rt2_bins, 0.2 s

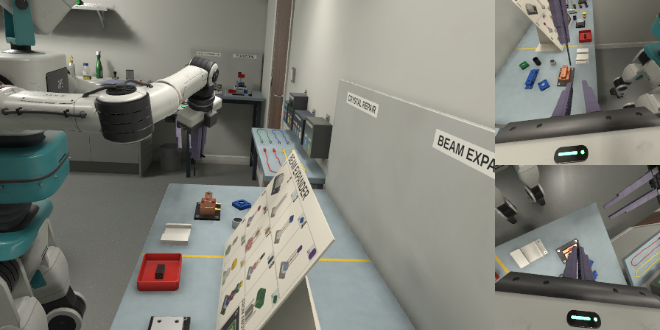R 493 -10 188, 1 41 -91, 69 66 31, 4. L 471 154 161, -1 -77 -63, -100 1 0, 24. Base. Camera 390 -1026 497, 23 92 -31, 97 -22 6

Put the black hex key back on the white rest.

0 121 122 131 141 89 198 255 128 99 131 105 128 128 206 128 128 128
